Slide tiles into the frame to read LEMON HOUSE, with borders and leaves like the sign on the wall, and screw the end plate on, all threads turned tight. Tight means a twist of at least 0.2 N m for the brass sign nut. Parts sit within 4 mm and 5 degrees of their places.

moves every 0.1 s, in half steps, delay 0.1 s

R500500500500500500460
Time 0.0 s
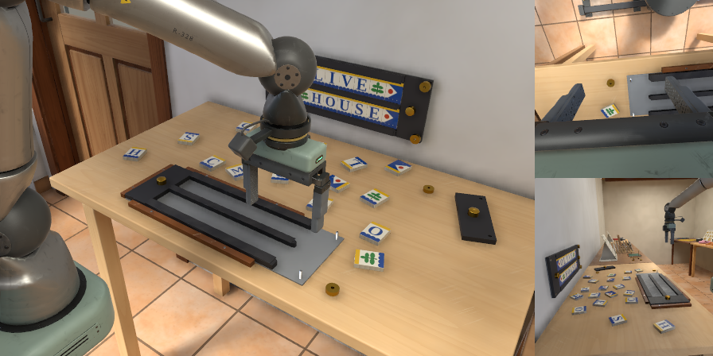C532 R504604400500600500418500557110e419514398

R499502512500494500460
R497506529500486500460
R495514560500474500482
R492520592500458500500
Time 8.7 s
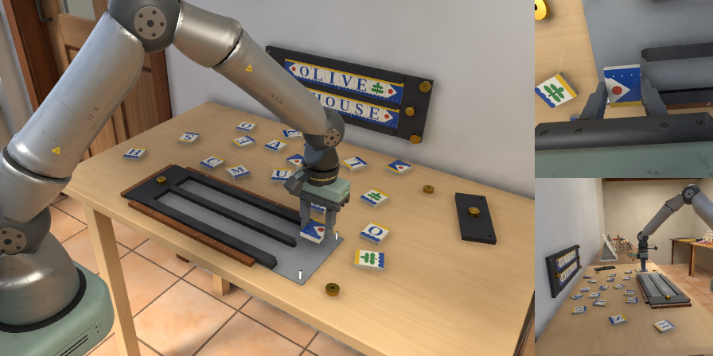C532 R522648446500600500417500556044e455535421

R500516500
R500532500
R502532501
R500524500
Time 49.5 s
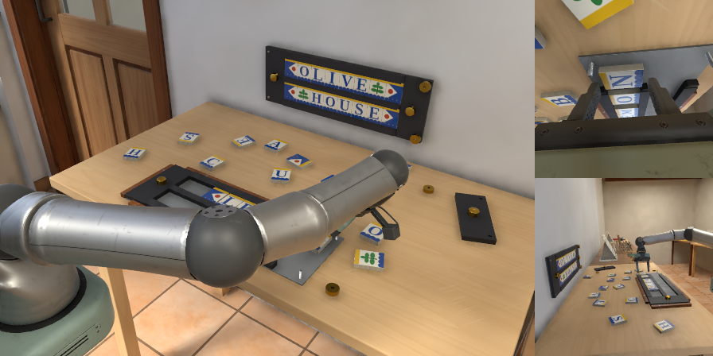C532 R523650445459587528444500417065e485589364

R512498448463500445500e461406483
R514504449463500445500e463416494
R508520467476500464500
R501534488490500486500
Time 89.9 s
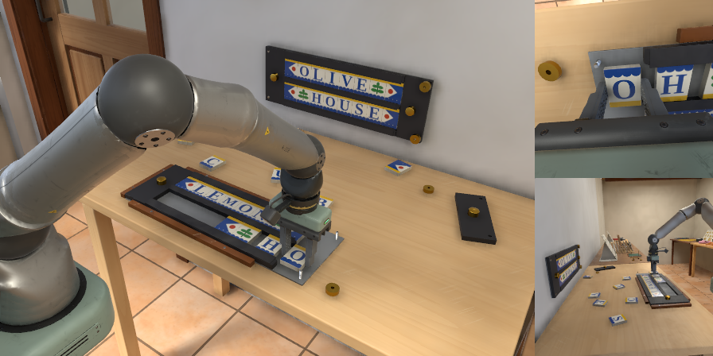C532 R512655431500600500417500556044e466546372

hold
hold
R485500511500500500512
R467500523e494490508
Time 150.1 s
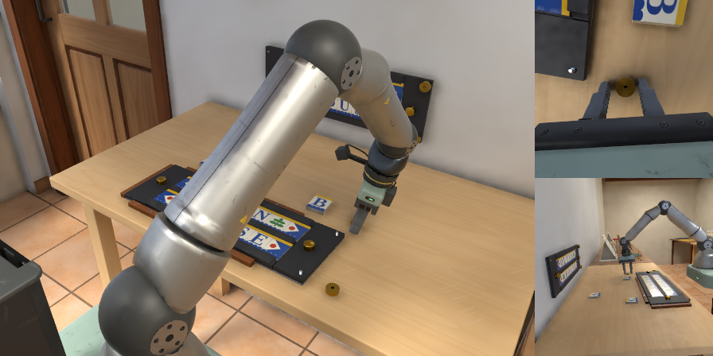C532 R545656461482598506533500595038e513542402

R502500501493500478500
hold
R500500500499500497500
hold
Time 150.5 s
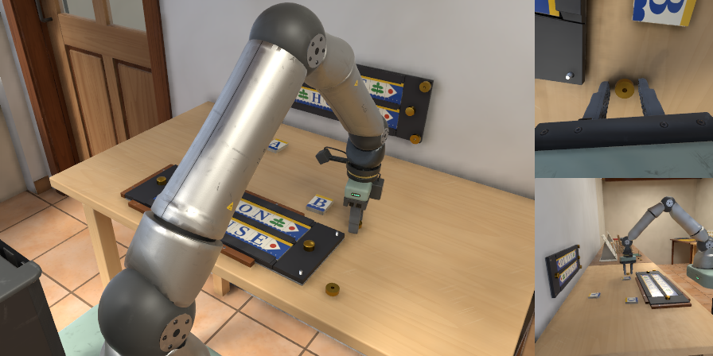C532 R545656462499600501533500595038e504539406

hold
hold
hold
R498502499
hold
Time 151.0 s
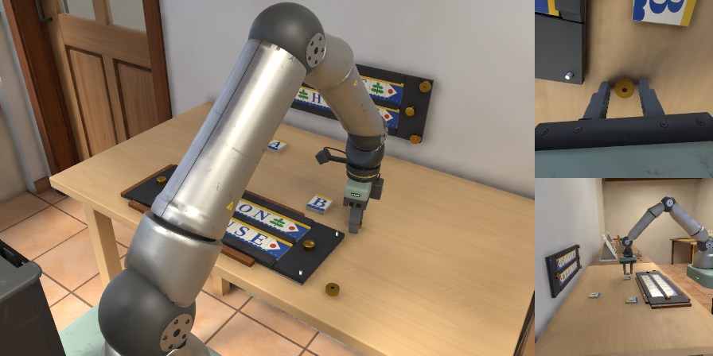C532 R545656462500600500533500595038e504539406

hold
hold
R501500498500500500462
hold
R500500500
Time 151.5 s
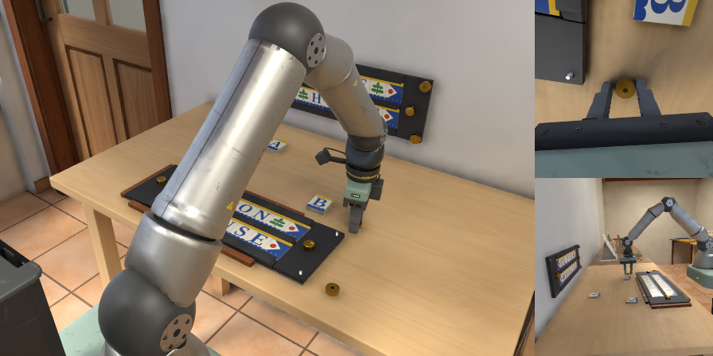C532 R545657462500600500533500595023e504539406

hold
R500490500
R500472500
R500448500500492500500
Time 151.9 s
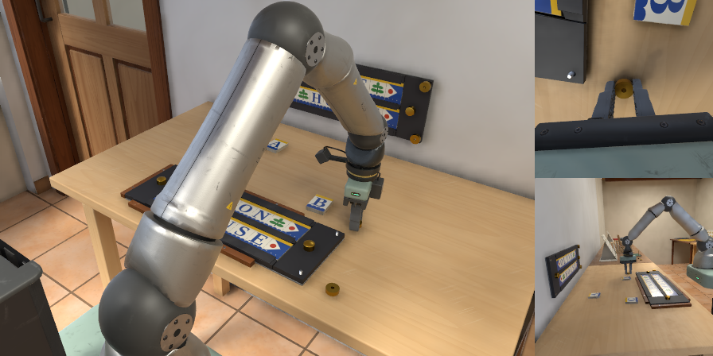C532 R545655462500600500533500595023e504539406

R498430499500476500500
R496440495500452500500
R493468493499424502500
R493490493497406501500
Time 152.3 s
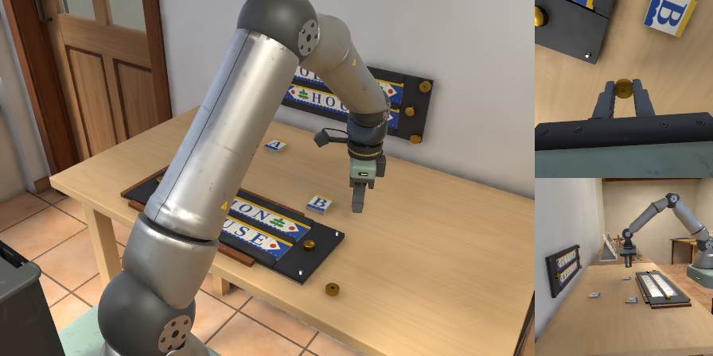C532 R544642461500600500505500600023e501533400

R491498492500398500500
R490500490500396500500
R492500490500396500500
R491500492500396500500e524500473
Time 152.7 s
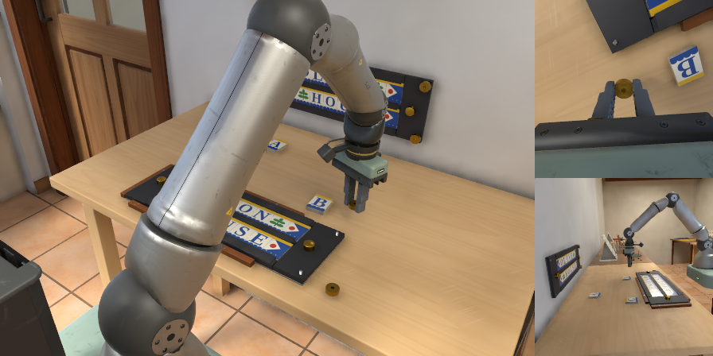C532 R543642459500600500433500574023e504532395

R490500490500396500500
R490500490500396500500
R491500492500396500500
R492500490499396502500
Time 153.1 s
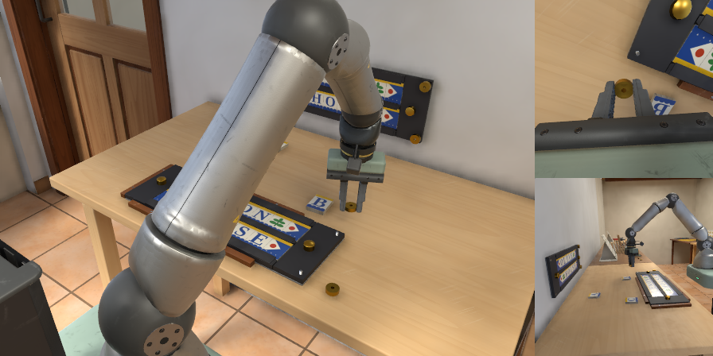C532 R540642457500600500400500502023e509532389

R491500492499396502500
R490500490502394501500
R490500490502396501500e527506472
R491500492500396500500e528508473
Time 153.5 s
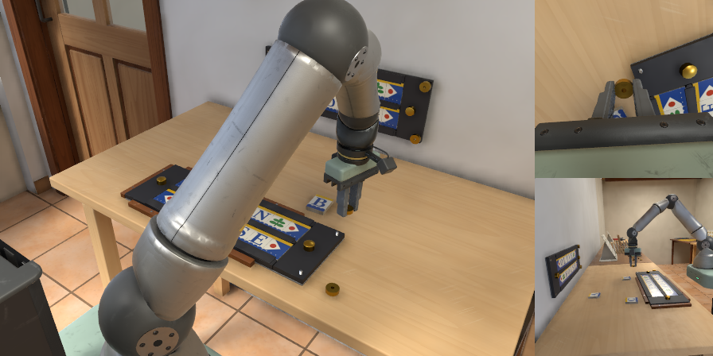C532 R538642455500600500430500429023e514533384

R491500492500396500500e525510474
R490500490500396500500e525512474
R492498490500396500500
R491500492500396500500
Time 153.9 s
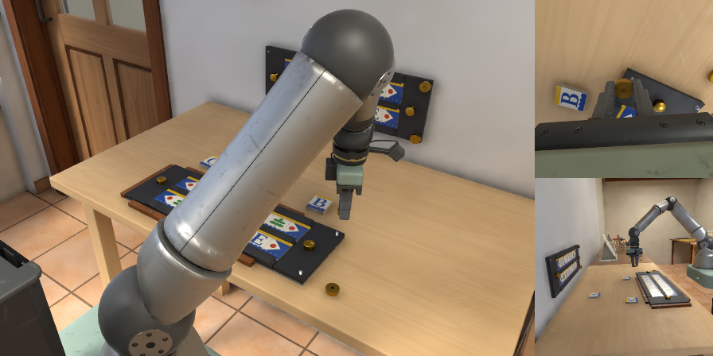C532 R536642453500600500503500400023e520535378

R490500490502396501500
R491506492502404501500
R493518493500420500500
R495532497500446500500
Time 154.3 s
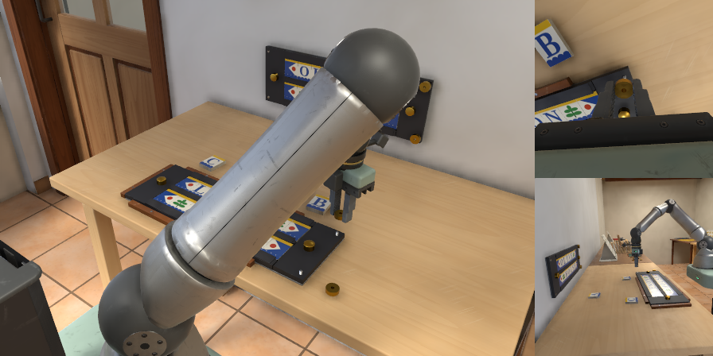C532 R534643451500600500571500430023e526538373

R498540499500474500500
R498534499500490500500
hold
hold
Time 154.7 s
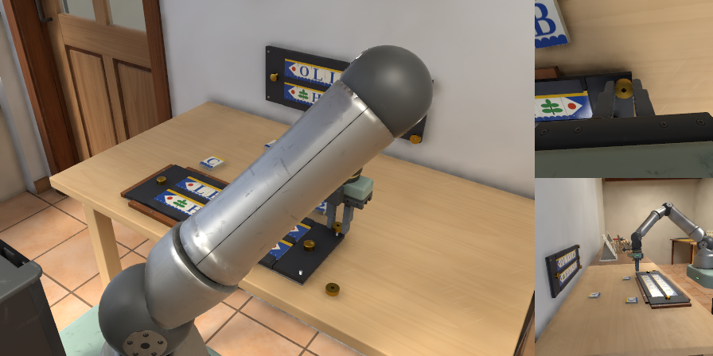C532 R534650450500600500584500445023e530543374

hold
R500500500
R500502500
R500504500
R500506500
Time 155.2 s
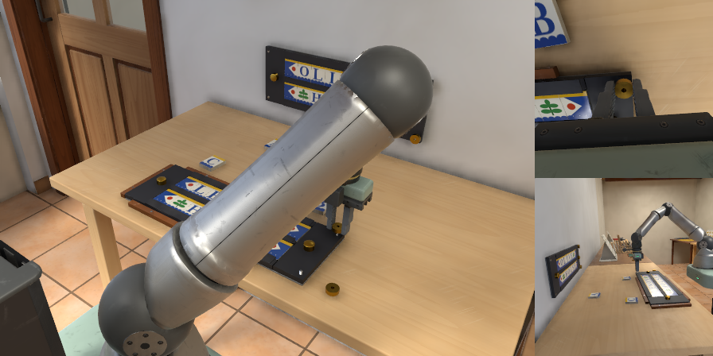C532 R534650450500600500583500445023e530543374

R500508500
R500508500500506500500
R502506501500520500500
R502502501500548500500
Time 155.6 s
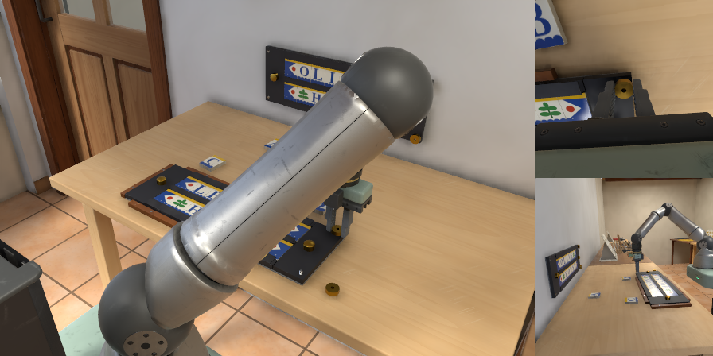C532 R534652450500600500581500442023e531544374

R502502501500582500500e478482514
R502504501500604500500
R500504500500612500500
R500504500498612499500
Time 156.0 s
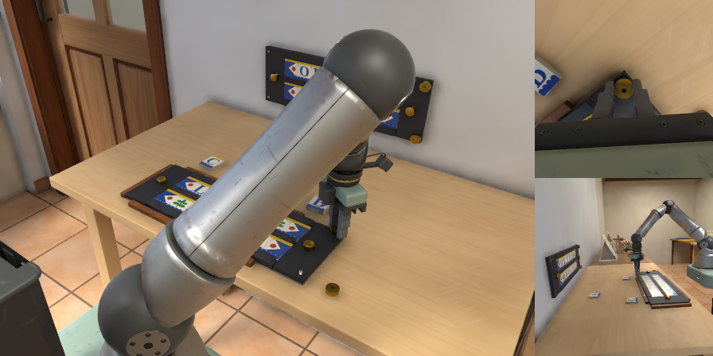C532 R534652450499600500529500404023e526540377

R500504500498610499500
R500504500500612500500
R500504500500612500500
R500504500498612499500e472488522
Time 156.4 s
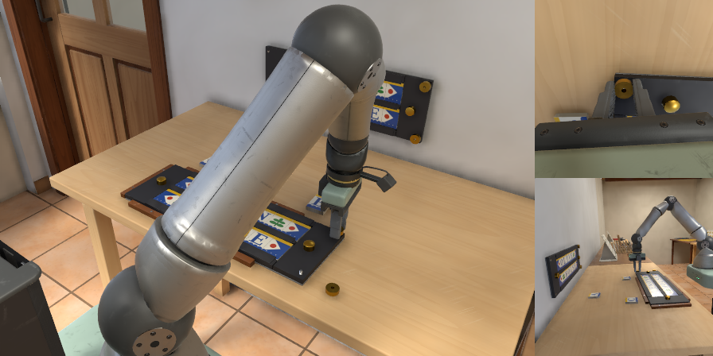C532 R534652450500600500456500410023e518535382

R500504500498612499500
R500504500500612500500
R500504500500612500500
R500504500500612500500
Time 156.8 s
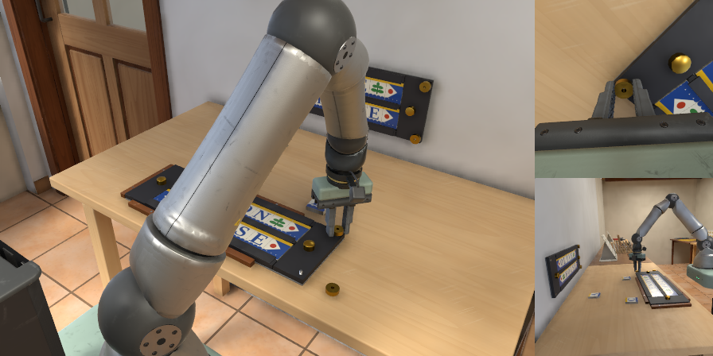C532 R534652449500600500401500485023e511532387

R500504500500612500500
R500504500500612500500
R500504500500612500500
R500504500500612500500
